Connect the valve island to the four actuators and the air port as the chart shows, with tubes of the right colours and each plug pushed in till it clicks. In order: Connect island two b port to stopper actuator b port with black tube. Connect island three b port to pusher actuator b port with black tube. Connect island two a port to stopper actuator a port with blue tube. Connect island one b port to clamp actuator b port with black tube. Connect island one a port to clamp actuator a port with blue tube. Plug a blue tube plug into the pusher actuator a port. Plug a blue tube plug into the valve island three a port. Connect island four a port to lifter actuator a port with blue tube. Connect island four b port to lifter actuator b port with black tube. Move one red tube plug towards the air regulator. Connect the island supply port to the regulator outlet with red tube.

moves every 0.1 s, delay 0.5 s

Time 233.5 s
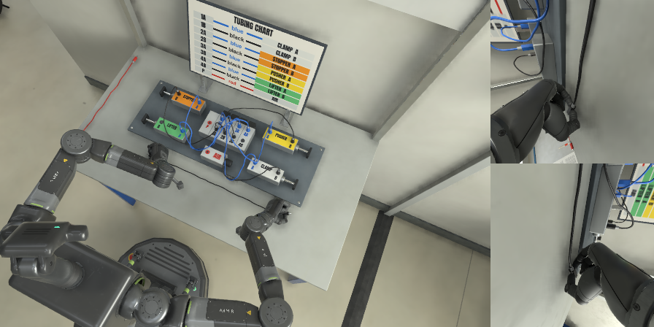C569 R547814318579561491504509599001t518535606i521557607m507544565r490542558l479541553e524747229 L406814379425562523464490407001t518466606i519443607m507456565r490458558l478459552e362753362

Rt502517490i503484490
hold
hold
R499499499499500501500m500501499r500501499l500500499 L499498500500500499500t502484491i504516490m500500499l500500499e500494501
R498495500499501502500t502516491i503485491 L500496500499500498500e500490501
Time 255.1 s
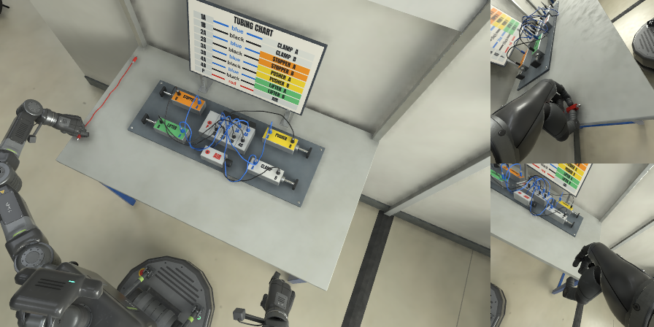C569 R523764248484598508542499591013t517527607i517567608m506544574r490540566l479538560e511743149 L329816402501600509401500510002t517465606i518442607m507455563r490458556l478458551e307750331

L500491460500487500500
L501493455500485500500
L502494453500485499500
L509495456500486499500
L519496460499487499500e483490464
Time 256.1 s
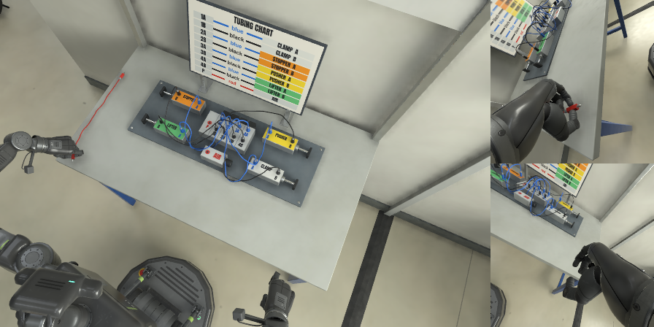C569 R522764248484598508542499591013t517527607i517567608m506544574r490540566l479538560e511743149 L332810372497600509403499476002t517465606i518442608m507455563r490458556l478458551e282738298

L552500477500492500500e507504517
L551500477500492500500e510511522
L552500477500492500500
L551500477500492500500
L551500477500491499500t500490495i502511494r500499499
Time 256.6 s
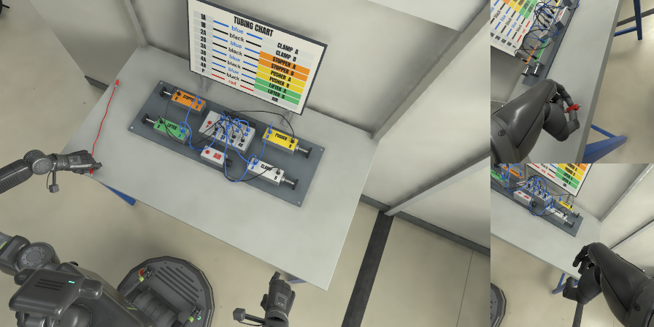C569 R523764248484598508542499591013t517527607i517567608m506544574r490540566l479538560e511742149 L356810358496600508408500461002t517465606i518442608m507455563r490458556l478458551e282734298

L551500478500491499500
L551500478500492500500
L552500477500492500500
L552500476500492500500e558528545
L551500476500492500500e566527541
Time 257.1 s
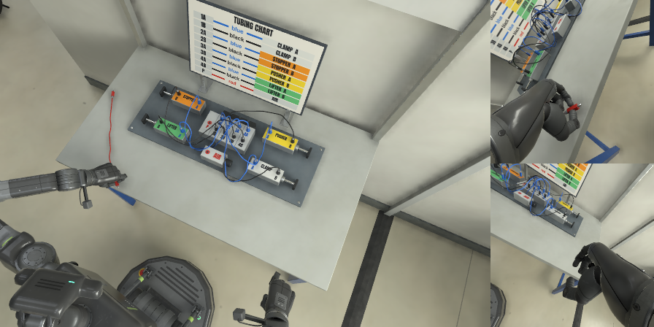C569 R523764248484598508542499591013t517527607i517567608m506544574r490540566l479538560e511743149 L383810345495600508414500448001t518465606i518443608m507455563r490458556l478458551e290742313

L550500477500492500500e571525534
L550500477500492500500e576525526
L551499476500492500500e579521518
L551500475500492500500e580514511
L550500476500492500500e578510504
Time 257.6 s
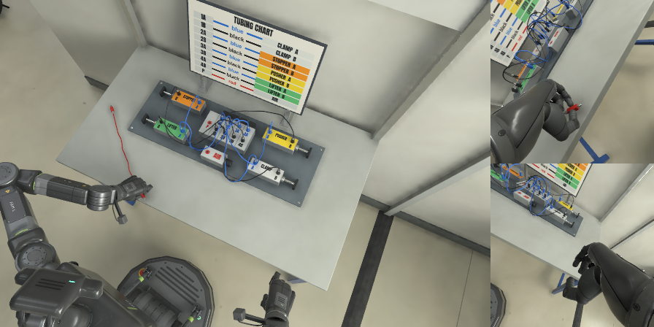C569 R523764248484598508542499591013t517527607i517567608m506544574r490540566l479538560e511743149 L409810333494600507423500437001t517465606i518443608m507455563r490457556l478458551e317757336

L550501476500492500500e575511496
L550500476500492500500e572511488
L549499476501492500500e567508483
L549500476500492499500e563506478
L548500477500493499500e557497478
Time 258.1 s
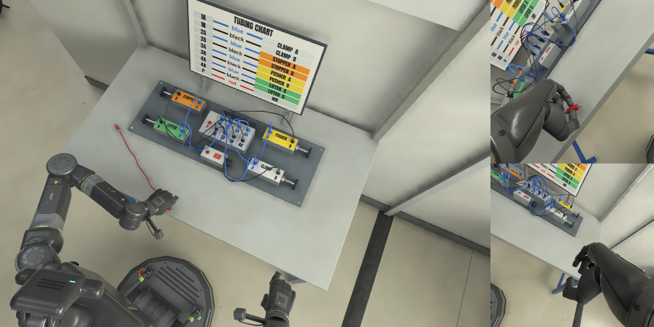C569 R523764248484598508542499591013t517527607i517567608m506544574r490540566l479538560e511743149 L436811321493600506433500426001t517465606i518443608m507455563r490457556l478458551e357766345

L546500480500494499500e552489478
L540502485501495500500e542491479
L533504491500496499500e531497480
L527505496500498499500
L523506500
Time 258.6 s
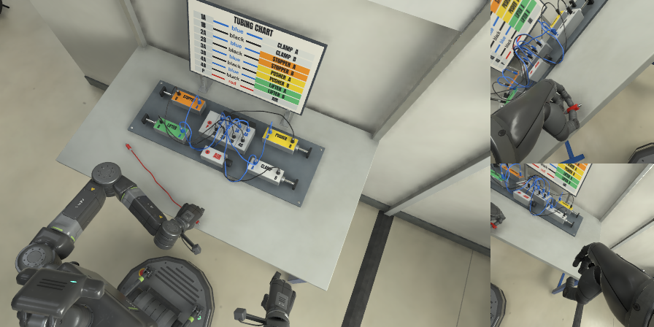C569 R523764248484598508542499591013t517527607i517567608m506544574r490540566l479538560e511743149 L462811308492600505444500417001t517465606i518443608m507455563r490457556l478458551e391769336

L520507502
L519507502
L515505501
L511505501
L506504501
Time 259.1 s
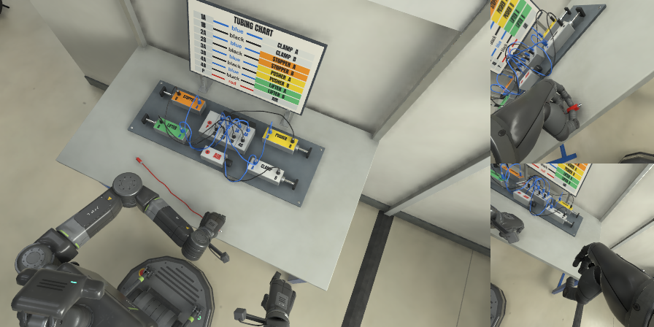C569 R523764248484598508542499591013t517527607i517567608m506544574r490540566l479538560e511742149 L480814304492600505450500414001t517465606i518443608m507455563r490457556l478458551e407767327

Lt502490497i502511493
hold
hold
L498502499t501495498i501506496
L498501498t500499500i500501500
